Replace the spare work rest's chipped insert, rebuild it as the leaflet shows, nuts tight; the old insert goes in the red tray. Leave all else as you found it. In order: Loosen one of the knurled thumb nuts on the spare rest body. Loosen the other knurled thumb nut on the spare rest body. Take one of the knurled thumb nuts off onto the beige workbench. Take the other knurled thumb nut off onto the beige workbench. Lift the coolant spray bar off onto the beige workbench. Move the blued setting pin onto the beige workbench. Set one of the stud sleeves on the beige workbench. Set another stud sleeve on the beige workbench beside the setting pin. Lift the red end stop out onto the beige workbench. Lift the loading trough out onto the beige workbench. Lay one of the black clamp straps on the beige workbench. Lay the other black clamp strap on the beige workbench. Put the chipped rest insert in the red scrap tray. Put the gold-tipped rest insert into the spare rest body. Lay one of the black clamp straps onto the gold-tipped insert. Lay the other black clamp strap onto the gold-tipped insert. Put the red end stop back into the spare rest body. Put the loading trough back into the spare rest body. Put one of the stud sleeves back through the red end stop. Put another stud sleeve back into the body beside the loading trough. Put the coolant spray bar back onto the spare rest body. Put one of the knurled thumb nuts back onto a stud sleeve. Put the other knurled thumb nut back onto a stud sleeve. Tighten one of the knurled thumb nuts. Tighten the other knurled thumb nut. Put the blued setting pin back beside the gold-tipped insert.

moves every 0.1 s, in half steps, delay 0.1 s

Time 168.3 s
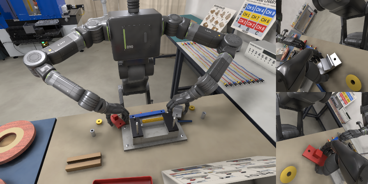C539 R468650378509599489578500562057t515511625i521583626m504582625r487583622l473584609e384576402 L550650393496599486595500469057t515489624i521418626m504417625r487418622l472415609e620580446

hold
Rt500502500i500498500m500497500r500497500l500496500 Lt500497500i500502500m500503500r500503500l500504500
Rt500508500i500492500m500492500r500492500l500490500 Lt500491500i500508500m500508500r500508500l500510500
Rt500512500i500489500m500488500r500488500l500488500 Lt500488500i500512500m500512500r500512500l500513500
Rt500511500i500488500m500489500r500489500l500494500 Lt500489500i500511500m500511500r500510500l500506500
Rt500499500i500499500m500499500r500499500l500496500 Lt501490498i499505499m500501499r500502500
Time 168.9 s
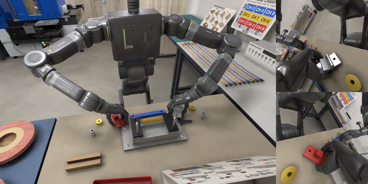C539 R468650379509599489578500562043t515517625i521575626m504575626r487574622l473573609e384577402 L550650393496599486595500468043t515483625i521425626m504425626r487426622l472427609e620580446

Rt501517496i500493498m500497498r500498499 Lt502471492i499511497m501503498r501504499
Rt503535490i500485496m500493497r501496499 Lt504456483i499519494m501508496r501505499
Rt504546482i499477493m501488496r501494499 Li499522494m501510497r501507498
Rt504543483 Lt503457482i499526492m500514496l500502500
Rt504544482i499474492m501486496l500498500 Lt503458483l500503500
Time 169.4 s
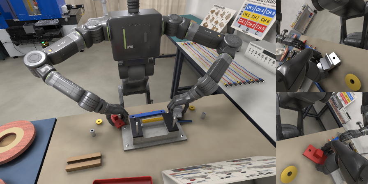C539 R468650378509599488578500562040t516519624i521574625m504574625r488574622l473571609e384577402 L550650393496599486595500468040t516479624i520425626m504425625r487426622l472426609e620580446

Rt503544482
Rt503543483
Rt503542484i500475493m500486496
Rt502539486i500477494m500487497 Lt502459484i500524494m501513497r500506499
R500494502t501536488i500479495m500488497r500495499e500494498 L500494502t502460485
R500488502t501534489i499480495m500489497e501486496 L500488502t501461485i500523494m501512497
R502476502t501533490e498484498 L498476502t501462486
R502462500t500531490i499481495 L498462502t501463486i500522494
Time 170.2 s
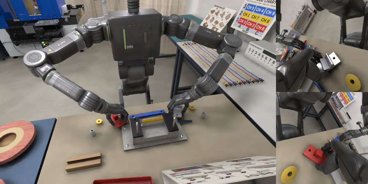C539 R468650379509599489578500562040t516519624i521574626m504574626r487574622l472569609e384576402 L550650393496599487595500468040t516480624i520425626m504425625r487426622l472429609e620580446

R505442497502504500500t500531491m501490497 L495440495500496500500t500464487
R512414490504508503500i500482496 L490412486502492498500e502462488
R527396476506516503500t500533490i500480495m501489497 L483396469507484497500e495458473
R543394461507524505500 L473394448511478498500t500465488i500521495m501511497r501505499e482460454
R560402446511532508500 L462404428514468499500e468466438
